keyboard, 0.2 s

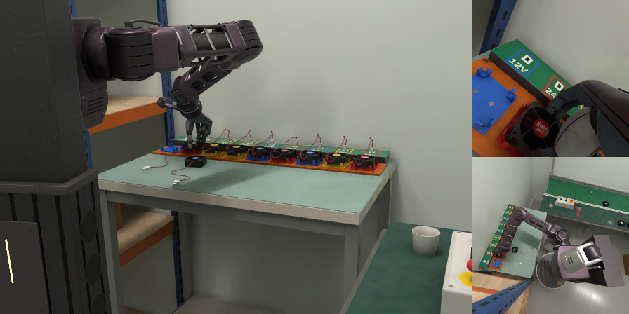R -133 346 1504, -7 100 3, 41 0 91, 43, tips 13 10 105, 20 66 105, 6 65 105, -9 36 47, -18 35 43. Base. Camera 379, -1 25 97, 100 3 0

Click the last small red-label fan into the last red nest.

> f6 s1 x15
